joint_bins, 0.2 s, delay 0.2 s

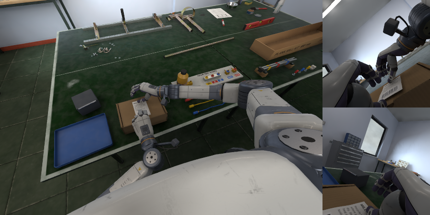R joints 52 45 -84 87 18 15 62, 586 -68 872, 21 66 -72, 63 47 62, 32, tips 15 25 124, 21 71 125, 4 72 126, -12 72 122, -27 74 109. L joints 9 8 -70 104 -72 -71 79, 448 -67 877, 76 -3 -64, -64 1 -76, 34, tips 15 -22 124, 24 -72 125, 7 -72 125, -10 -40 66, -21 -39 60. Torso joints 724. Base. Camera 115 -27 1424, 53 -22 -82, -38 -93 0

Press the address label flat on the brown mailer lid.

128 128 128 128 128 128 128 135 128 127 128 128 128 128 128 128 128 128 128 128 128 128 128 127 147 131 136 134 139 136 94 128 128 128 128 128 128 128 128 128 128 128 128 128 128 128 128 128 128 128
